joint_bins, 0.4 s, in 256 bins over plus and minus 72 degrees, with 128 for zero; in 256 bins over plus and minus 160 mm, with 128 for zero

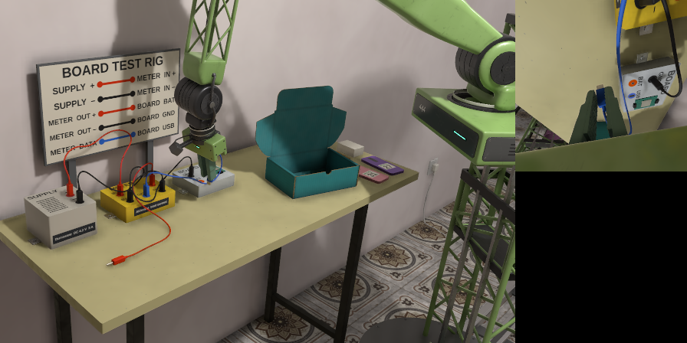R joints 3 58 114 144 -20 -8, 737 -81 880, -16 -19 -97, 65 -76 4, 14. Torso joints 857. Base. Camera 879 1272 1502, -18 -90 -40, -98 16 8

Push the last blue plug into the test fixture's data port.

135 134 119 125 103 126 0 128 128 128 128
